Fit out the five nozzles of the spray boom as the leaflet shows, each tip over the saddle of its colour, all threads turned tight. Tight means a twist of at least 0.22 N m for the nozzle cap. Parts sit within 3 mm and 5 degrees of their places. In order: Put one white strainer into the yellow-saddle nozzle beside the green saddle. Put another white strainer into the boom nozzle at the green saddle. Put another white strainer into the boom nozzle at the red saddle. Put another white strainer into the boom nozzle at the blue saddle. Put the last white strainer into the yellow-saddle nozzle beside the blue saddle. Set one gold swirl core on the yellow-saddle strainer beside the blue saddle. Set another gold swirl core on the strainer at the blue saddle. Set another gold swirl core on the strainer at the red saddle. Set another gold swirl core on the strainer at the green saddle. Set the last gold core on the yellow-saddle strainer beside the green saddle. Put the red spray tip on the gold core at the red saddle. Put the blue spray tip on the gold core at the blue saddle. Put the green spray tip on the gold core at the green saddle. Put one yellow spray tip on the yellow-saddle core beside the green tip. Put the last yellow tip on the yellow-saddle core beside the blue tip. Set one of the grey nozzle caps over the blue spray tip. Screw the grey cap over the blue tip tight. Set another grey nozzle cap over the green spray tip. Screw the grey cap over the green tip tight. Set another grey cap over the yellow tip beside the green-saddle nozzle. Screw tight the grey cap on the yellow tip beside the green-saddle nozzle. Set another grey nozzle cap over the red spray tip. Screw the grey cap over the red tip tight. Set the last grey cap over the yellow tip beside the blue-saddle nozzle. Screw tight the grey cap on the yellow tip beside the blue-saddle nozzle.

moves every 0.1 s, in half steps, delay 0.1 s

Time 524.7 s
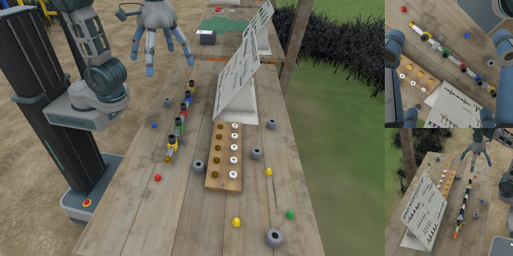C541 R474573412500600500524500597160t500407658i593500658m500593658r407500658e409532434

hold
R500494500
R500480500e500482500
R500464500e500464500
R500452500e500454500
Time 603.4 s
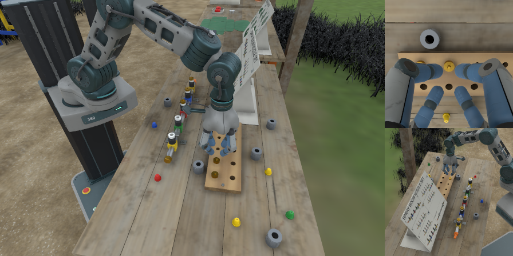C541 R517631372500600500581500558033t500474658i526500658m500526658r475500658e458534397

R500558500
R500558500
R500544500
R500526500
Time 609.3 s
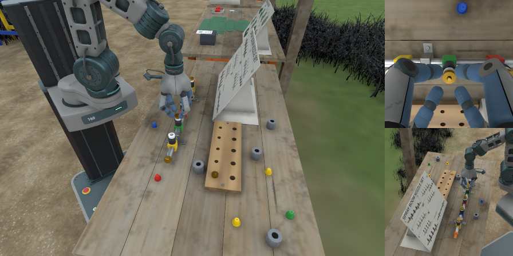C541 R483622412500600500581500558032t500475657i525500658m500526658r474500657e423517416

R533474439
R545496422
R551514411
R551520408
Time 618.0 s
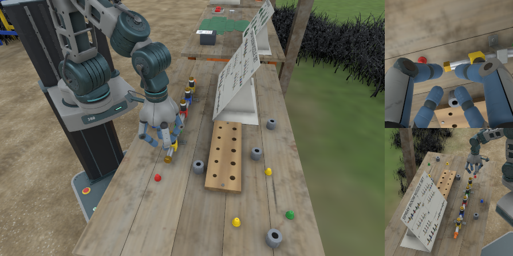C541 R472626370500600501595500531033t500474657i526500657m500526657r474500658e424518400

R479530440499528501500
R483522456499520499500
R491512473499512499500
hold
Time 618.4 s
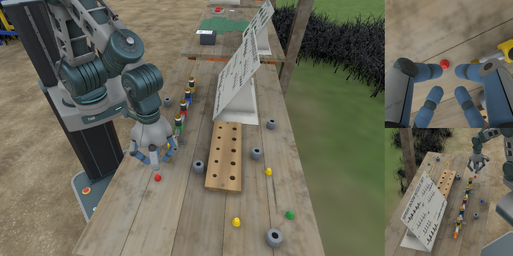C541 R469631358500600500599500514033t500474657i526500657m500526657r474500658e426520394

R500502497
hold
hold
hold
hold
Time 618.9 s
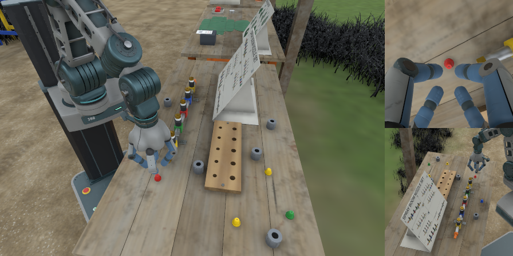C541 R469632357500600500599500513033t500474657i526500657m500526657r474500658e426520393

hold
R500500503
hold
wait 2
R500518500t500501500r501500500
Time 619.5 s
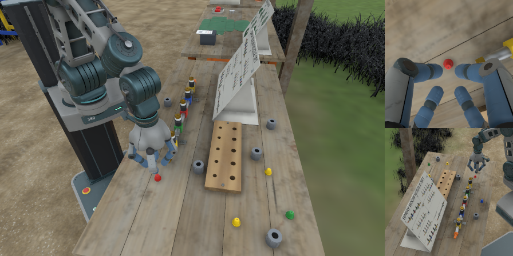C541 R469632358500600500599500513033t500474657i526500657m500526657r474500658e426520394

R500538500t500506498i490500496m500491497r510500496
R500558500t500503500i497500500m500497500r503500500
R499564499t500508497i487500495m500488495r513500495
R499554499t500498501i502500501m500502501r498500501
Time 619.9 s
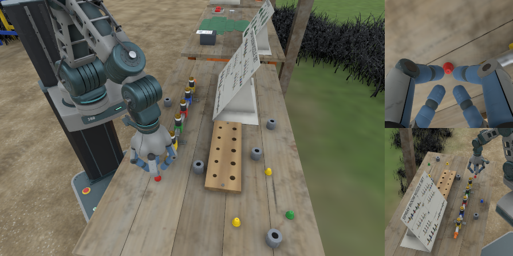C541 R469640358500600500599500513024t500478656i521500656m500521656r480500656e432523389

R500538500t500498502i504500502m500503502r496500502
R500518500t500497502
hold
hold
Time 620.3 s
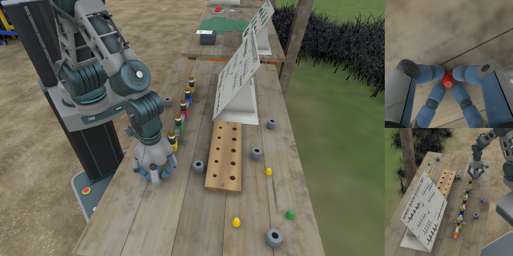C541 R469647358500600500599500513026t500477658i522500657m500522657r478500657e435525386

hold
R500500500
Rt500505500i495500500m500495500r506500500
hold
Rt500505500i494500500m500495500r506500500
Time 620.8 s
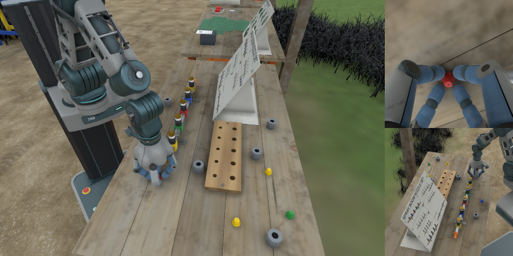C541 R468647358500600500599500513022t500480658i521500658m500521658r479500658e435525386

Rt500505500i494500500m500495500r506500500
Rt500505500i494500500m500495500r506500500
Rt500505500i494500500m500495500r506500500
Rt500502499i497500498m500498499r503500498
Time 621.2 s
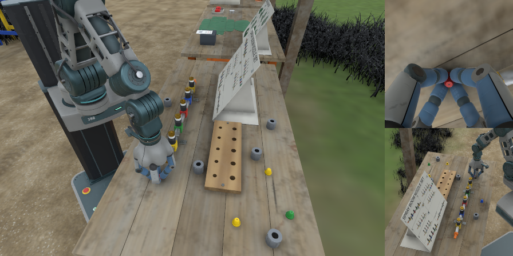C541 R469647358500600500599500513012t500485658i516500659m500516658r485500659e435525386

Rt500504497i493500495m500494496r507500495
Rt500507496i488500493m500489494r512500493
Rt500508496i486500493m500487493r514500493
R500492500i487500494m500488494
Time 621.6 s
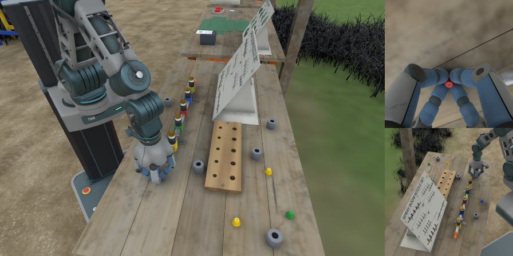C541 R468647358500600500599500513010t500486657i515500657m500515657r486500657e435525386

R500476500
R498454510
R498432527
R497424549
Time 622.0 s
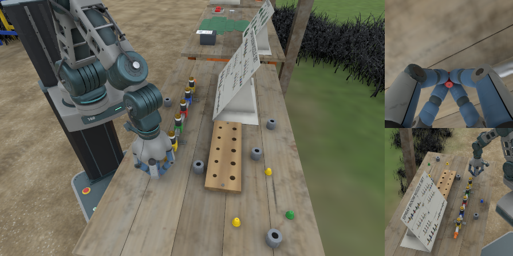C541 R468638360500600500599500513010t500486657i515500658m500515657r486500658e429521392

R496428572
R496440592
R494454605
R497462607
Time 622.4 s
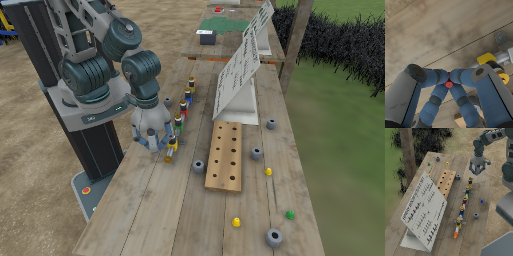C541 R467626377501600499599500513010t500486657i515500658m500515657r486500658e418517408

R501464609
R511464608
R519464608
R532462604
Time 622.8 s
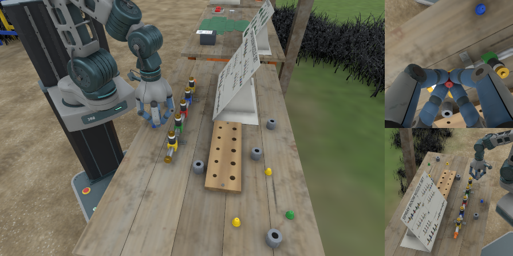C541 R469618399500600499599500513010t500486657i515500658m500515657r486500658e408518419

R545460598
R552462593
R557470592
R555484594
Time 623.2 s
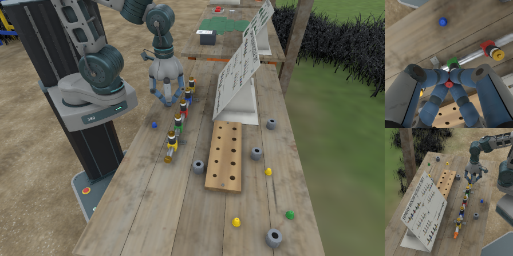C541 R479610419500600499599500513010t500486657i515500658m500515657r486500658e412518424

R550504593
R536516582
R522520561
R512516536
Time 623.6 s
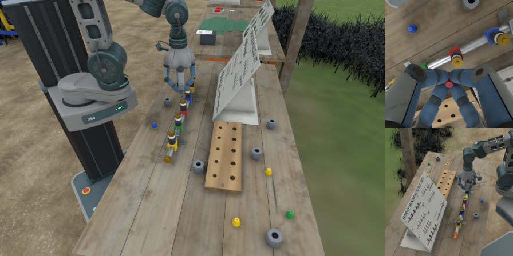C541 R486613436500600499599501513010t500486657i515500658m500515657r486500658e421517430

R505508514
R500502503
hold
hold
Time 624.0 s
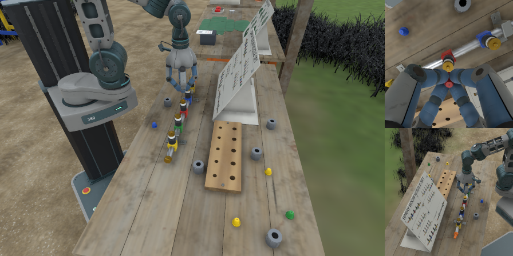C541 R487614438500600500599500513010t500486657i515500658m500515657r486500658e422517430

hold
hold
hold
R500500497
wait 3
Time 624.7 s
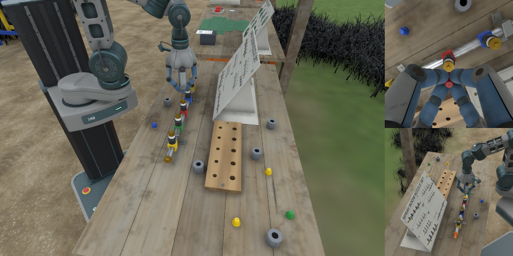C541 R487614438500600500599500513010t500486657i515500658m500515657r486500658e422517430

R499518501
R497538500
R499544499
R499538499
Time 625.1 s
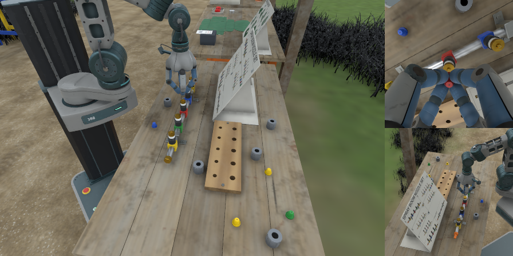C541 R487619438500600500599500513010t500486657i515500658m500515657r486500658e426517431

R499530499
R500520500
R500510500
hold
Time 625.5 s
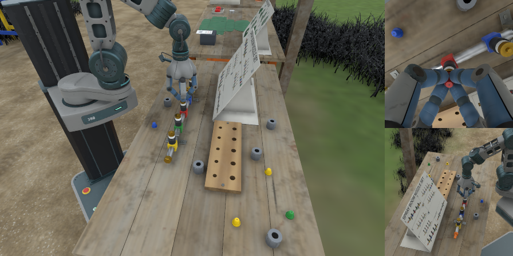C541 R487624437500600500599500513010t500486657i515500658m500515657r486500658e428517431

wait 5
Rt500506497i489500494m500490495r511500494
Rt500503499i495500498m500496498r505500498
Rt500499500i501500500m500501500r499500500
Rt500497500i503500500m500503500r497500500
Rt500495500i505500500m500505500r495500500
Rt500492500i508500500m500508500r491500500
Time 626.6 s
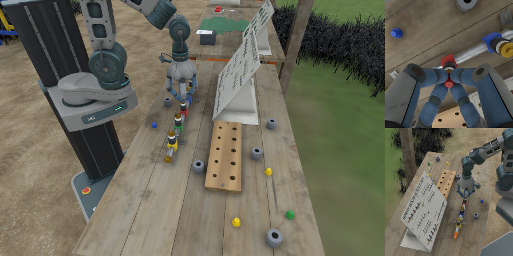C541 R487624438500600500599500513014t500484657i517500658m500517657r484500658e428517431

Rt500494500i506500500m500505500r493500500
Rm500503500
Rr499500500
R500488500
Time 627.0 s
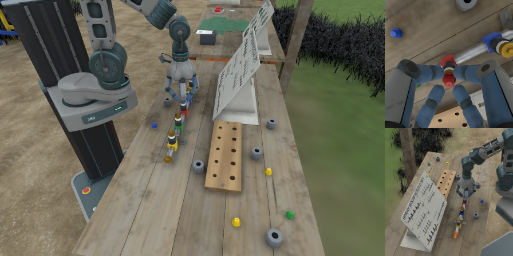C541 R487624438500600500599500513027t500477657i523500658m500523657r477500658e428517431

R499472499
R486460494500492500500
R468460486500482500500
R448486477500474500500
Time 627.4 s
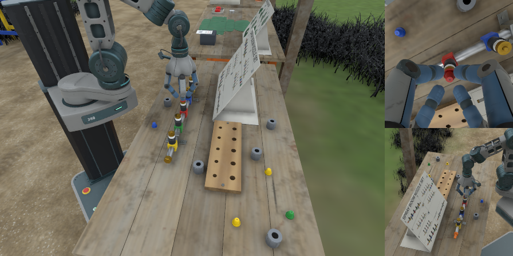C541 R485618437500600500599500517027t500477657i523500658m500523657r477500658e421517429

R434518471500470500500
R439532473501472501500e459504459
R451528477500478503500e479500434
R460524480499482501500e491496426
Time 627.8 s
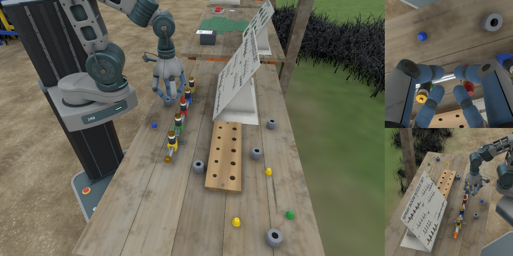C541 R473621432500600500594500535027t500477657i523500658m500523657r477500658e412518420

R460526480500482500500e492496436
R450530479501478501500e488496440
R441536476501474501500e483498447
R445532477501476499500e480500461
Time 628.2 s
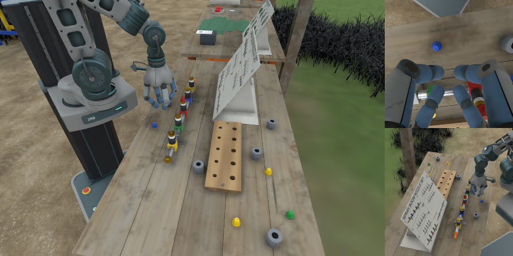C541 R464627427500600499587501548027t500477657i523500658m500523657r477500658e410517408

R459524486501482499500e482498478
R478512494500490500500
hold
hold
